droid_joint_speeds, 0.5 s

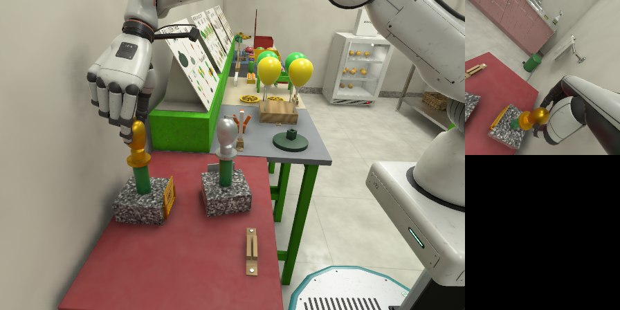R joints 19 49 53 8 98 -142, 759 -95 236, 14 -2 -99, 11 99 -1, 23, tips 21 36 177, 21 99 178, 9 62 105, -14 57 94, -31 55 84. Torso joints 536. Base. Camera 553 452 506, -3 -85 -52, -100 1 4

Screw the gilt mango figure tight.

[-0.08, -0.56, 0.93, 0.54, -1.44, 1.44, 0.96, 0.004, 0.032, -0.007, 0.006, -0.033, -0.009, 0.001, -0.001, -0.019, 0.001, 0.000, -0.014, 0.002, 0.003, -0.012, 0.000, 0.000, 0.000, 0.000]
